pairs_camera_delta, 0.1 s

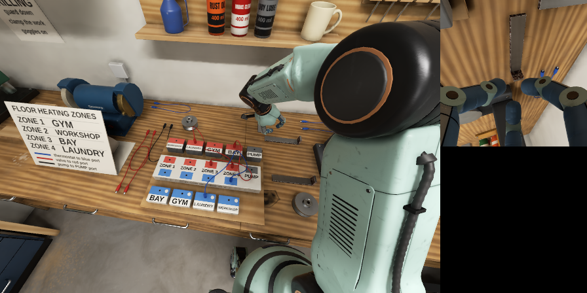R 233 -89 685, 50 32 80, 53 -85 0, 20, tips 0 -18 147, 16 9 146, -16 9 146. Base. Camera 675, 0 -58 -82

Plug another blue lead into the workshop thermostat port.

position x=+30 y=-6 z=+23 rotation rx=-2.5 ry=-0.9 rz=-1.2 grip=+1 thumb thumb_x=+0 thumb_y=+0 thumb_z=+0 index index_x=+1 index_y=+0 index_z=+0 middle middle_x=+0 middle_y=+0 middle_z=+0 | base forward=+0 left=+0 turn_left=+0.0
